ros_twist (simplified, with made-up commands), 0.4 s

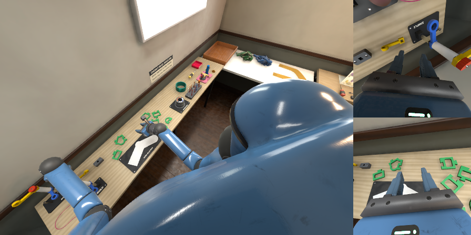R 572 -49 158, 70 42 -58, 51 -86 0, 47. L 527 453 140, 15 42 -89, 13 89 44, 43. Base. Camera 89 -39 895, 46 -31 -83, -56 -83 0

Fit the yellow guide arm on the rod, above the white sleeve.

right_twist: {linear: {x: 0.004, y: -0.008, z: -0.001}, angular: {x: 0.01, y: 0.00, z: -0.02}}
right_gripper: {position: 0.047}
left_twist: {linear: {x: 0.014, y: -0.004, z: -0.078}, angular: {x: 0.28, y: 0.99, z: -1.18}}
left_gripper: {position: 0.043}
cmd_vel: {linear: {x: 0.000, y: 0.000}, angular: {z: 0.000}}
